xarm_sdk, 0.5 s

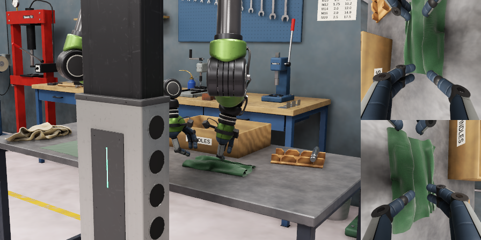R 344 -52 64, 49 31 -81, 83 12 54, 23, tips 0 -20 146, 12 20 147, -12 20 147. L 314 79 66, 54 -21 -81, -84 -3 -55, 23, tips 0 21 146, 12 -19 146, -12 -19 146. Base. Camera -1011 -862 458, 79 59 -17, 60 -80 0
right.set_servo_cartesian([344.5, -51.8, 64.2, 146.2, -11.7, 106.0])
right.set_gripper_position(154)
right.move_thumb(0.0, -20.3, 145.5)
right.move_index(11.5, 19.7, 147.0)
right.move_middle(-11.5, 19.7, 146.9)
left.set_servo_cartesian([314.5, 78.7, 65.9, -146.1, -11.0, -95.4])
left.set_gripper_position(153)
left.move_thumb(0.0, 20.5, 145.7)
left.move_index(11.5, -19.1, 146.4)
left.move_middle(-11.5, -19.5, 146.4)
base.move(0.0, 0.0, 0.0)

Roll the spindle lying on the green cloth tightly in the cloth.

right.set_servo_cartesian([351.9, -67.8, 71.0, 131.0, -16.4, 114.3])
right.set_gripper_position(157)
right.move_thumb(0.0, -20.8, 145.7)
right.move_index(11.5, 19.7, 147.1)
right.move_middle(-11.5, 19.7, 147.0)
left.set_servo_cartesian([339.9, 25.1, 71.4, -131.3, -16.7, -102.5])
left.set_gripper_position(155)
left.move_thumb(0.0, 21.3, 145.8)
left.move_index(11.5, -19.9, 146.3)
left.move_middle(-11.5, -19.0, 146.3)
base.move(0.1, 0.0, 0.0)
